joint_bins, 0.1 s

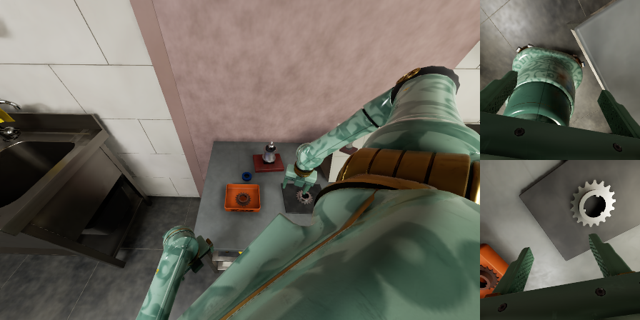R joints -26 98 -31 111 78 -38 -74, 213 -498 94, 0 0 -100, -90 -44 0, 76. L joints 15 -2 -55 91 51 -122 98, 284 -28 44, 0 0 -100, 0 -100 0, 110. Torso joints 439. Base. Camera 94 -55 696, 50 -47 -73, -69 -73 0

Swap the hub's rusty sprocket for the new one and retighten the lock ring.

126 131 119 121 134 143 112 176 128 128 128 128 128 128 128 255 128 128 128 128
